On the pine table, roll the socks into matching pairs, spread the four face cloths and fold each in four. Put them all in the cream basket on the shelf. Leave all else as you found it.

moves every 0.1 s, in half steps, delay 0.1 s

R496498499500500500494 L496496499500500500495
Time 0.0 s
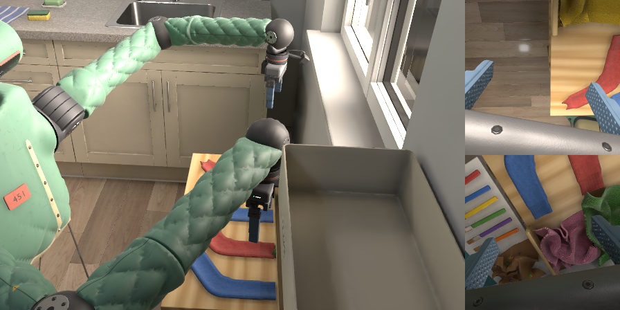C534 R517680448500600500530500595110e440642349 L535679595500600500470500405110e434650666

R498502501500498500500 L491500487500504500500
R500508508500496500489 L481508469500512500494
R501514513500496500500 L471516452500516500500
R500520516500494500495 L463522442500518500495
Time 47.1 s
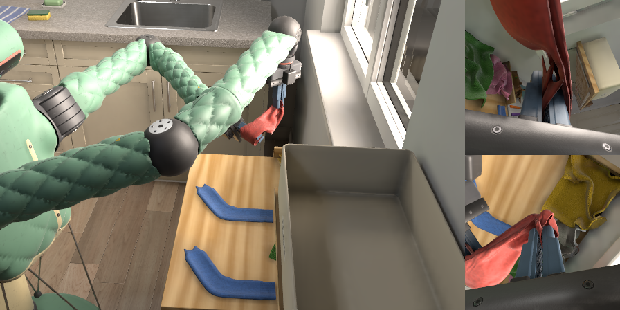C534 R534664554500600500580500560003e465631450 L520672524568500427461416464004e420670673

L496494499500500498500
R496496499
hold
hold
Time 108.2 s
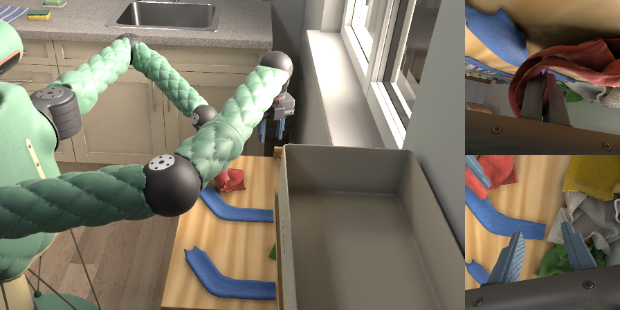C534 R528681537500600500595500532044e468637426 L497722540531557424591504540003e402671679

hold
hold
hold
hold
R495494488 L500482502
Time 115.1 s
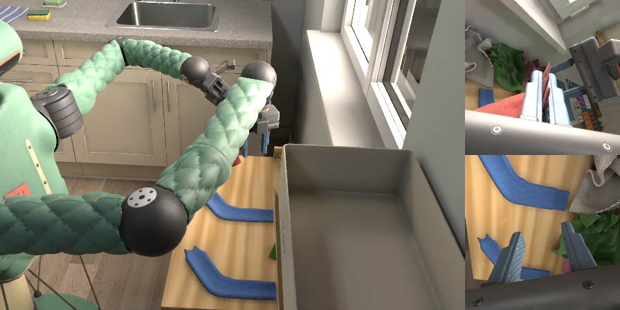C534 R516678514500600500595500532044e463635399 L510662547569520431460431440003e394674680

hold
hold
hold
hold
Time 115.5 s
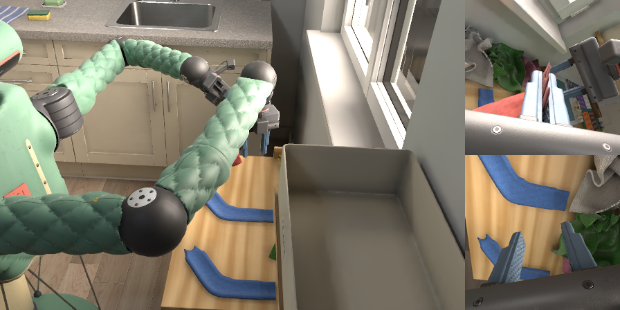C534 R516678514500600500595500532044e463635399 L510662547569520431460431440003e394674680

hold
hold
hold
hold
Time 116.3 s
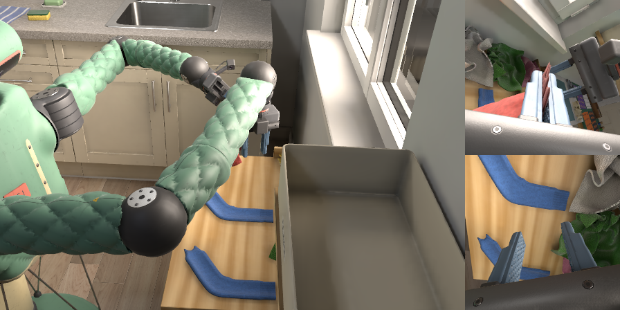C534 R515678514500600501595500532044e463635399 L510662547569520431460431440003e394674680

R501502504530492513500 L500474500513504479500
R501502506532492514505 L500468502513504479500
R501502506532492514500 L499464504513504479500
R501504506532492514505 L501464504513504479500
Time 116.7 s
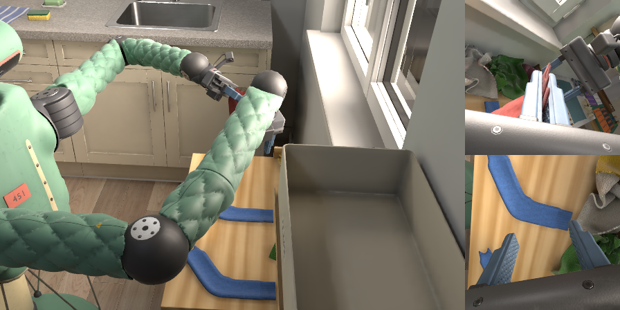C534 R516679515488596524592502538060e464649392 L511655548570516430448446434003e394674680

R501502506532492514500 L501464504512504478500
R503502505531494516505 L500464502512504478500
R503502505529494515500 L500462502513504479500
R501502506532492514506 L500462502513504479500e511504498
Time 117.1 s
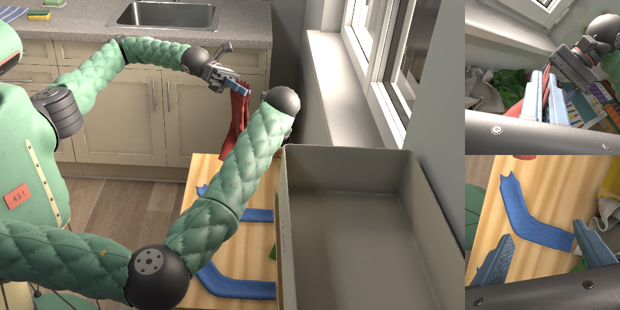C534 R517680517478588542590503543070e465660389 L511649549570512430439458432003e394673680

R498500510532494514500 L500464502512502478500e511502497
R499500514533496516506 L500462502512502476500e511498497
R497496520533498516500 L500462500512500476500
R498500526535498517506 L500460502512500478500
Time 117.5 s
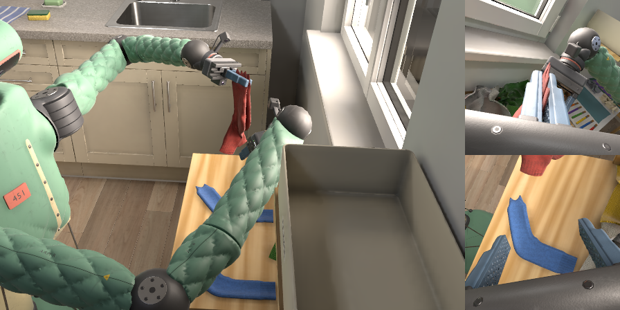C534 R517680520466571561588502547082e464678389 L512642549571507430433477430003e395673680

R499498531535496519500 L500458500512500476500
R500498533533496518506 L500460500512502476500
R498496533533498516500 L500466500512502478500
R499496531533498516506 L500468500512500478500
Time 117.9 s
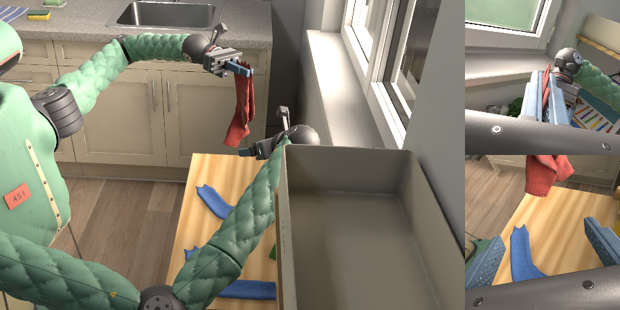C534 R518681527457550575587501549094e464693394 L513634550571501429430494429003e397673680

R499494522535496517500 L498470500512500476500
R498492518533496516500 L499476498512502478500
R498494510520500511500 L498486500508502485500
R497494503507500504500 L497494497501500494500
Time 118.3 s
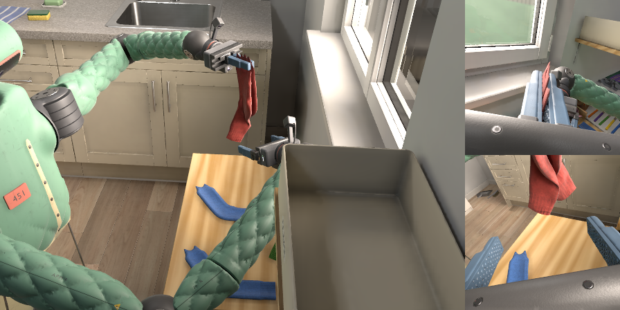C534 R518680530451529582586500551100e463705399 L513630550570497429429508430003e397672680

hold
L497496497
hold
hold
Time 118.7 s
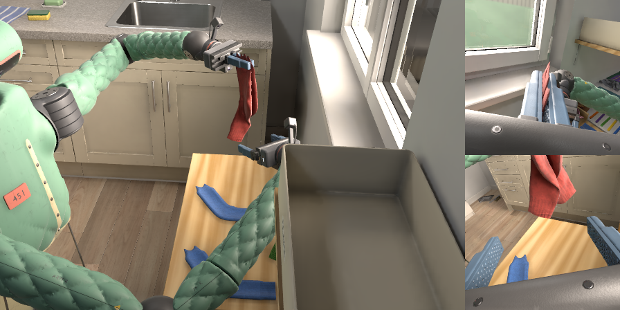C534 R518680531451527583586500551100e462707400 L513630550571496429430509429003e397672680

hold
hold
hold
hold
hold
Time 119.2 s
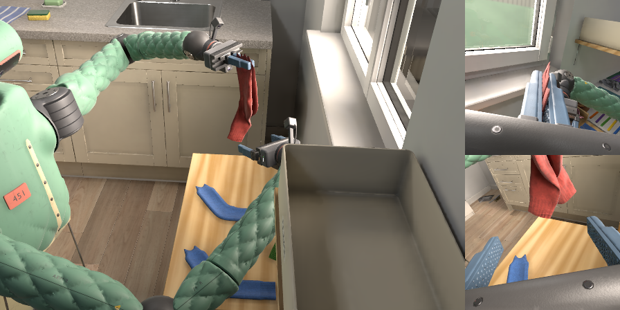C534 R518680531451528583586500551100e462707400 L513630550571496429430509429003e397672680

hold
hold
hold
hold
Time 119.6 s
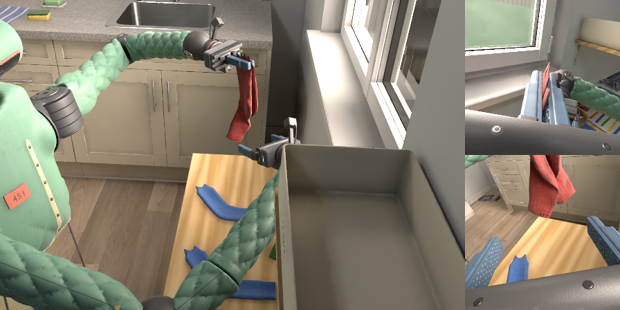C534 R518680531451528583586500551100e462707400 L513630550571496429430509429003e397672680

hold
hold
hold
hold
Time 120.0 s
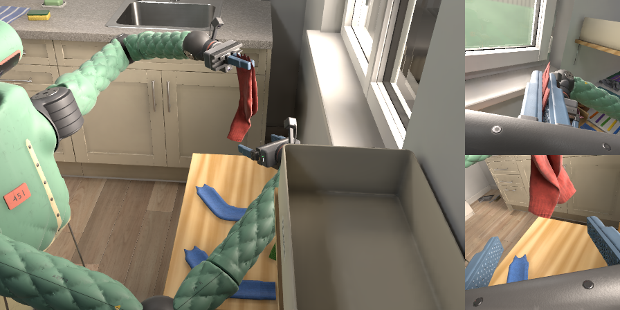C534 R518680531451528583586500551100e462707400 L513630550571496429430509429003e397672680

hold
R492496523502496500503
R488496549502492500507
R482494572501488502500
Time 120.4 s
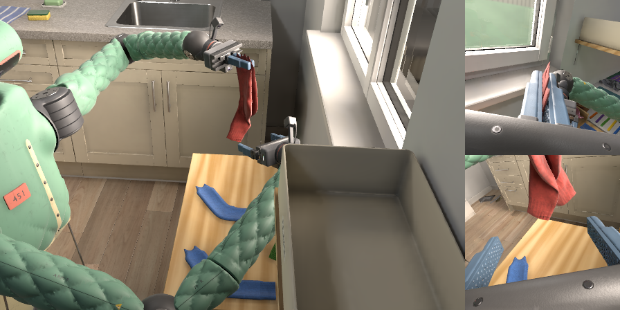C534 R517680536448527581584500554107e463706405 L513630550571496429430509429003e397672680

R484494574501488502503
R480494573504488501500
R478496565504490501500
R476498556
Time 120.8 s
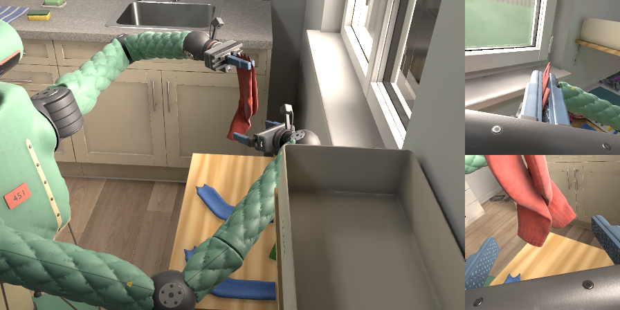C534 R514679549442525577580500560110e465705416 L513630550571496429430508429003e397672680

R472502549
R469506542e501502529
R465510541500500500496
R464512539
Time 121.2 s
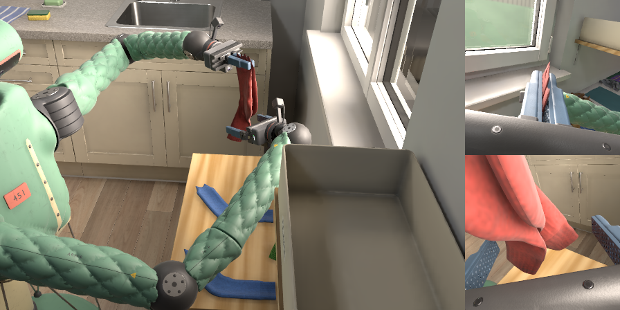C534 R509681560440524577579500561110e466706423 L513630550571496429430509429003e398672680

R465512533500500500495
R474508522
R480506514
hold
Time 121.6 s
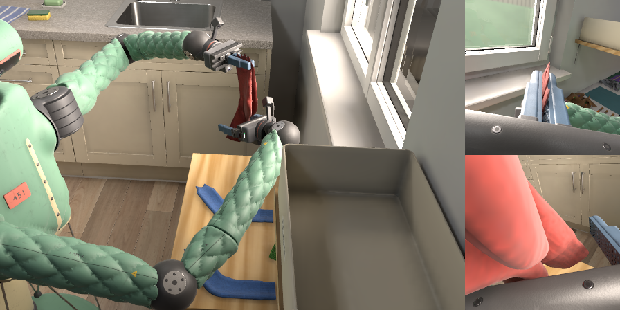C534 R503684566440524576579500562105e465708426 L513630550571496429430509429003e397672680

R496500501
R498498500
R496498499500500500486
hold
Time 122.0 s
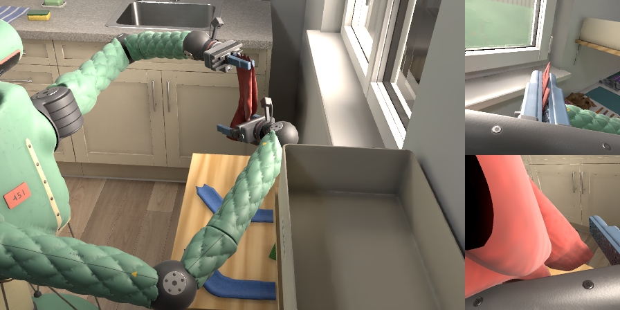C534 R502684567440524577579500561105e465709426 L513630550571496429430509429003e397672680

hold
hold
hold
hold
R498498500500500498486
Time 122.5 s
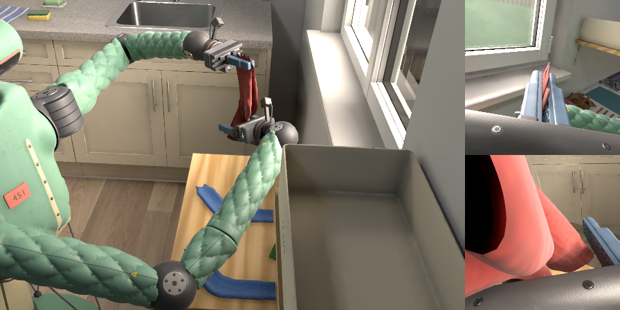C534 R502684567440524577579500561091e465709426 L513630550571496429430509429003e397672680

hold
hold
hold
R497498497500500500487
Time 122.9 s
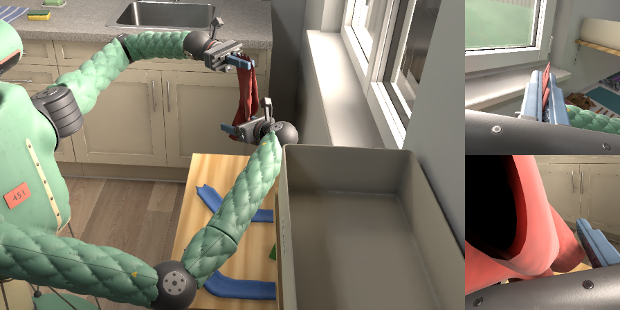C534 R502685567440524577579500561077e465709426 L513630550571496429430509429003e397672680

hold
hold
R498496500
R498496500500500500486
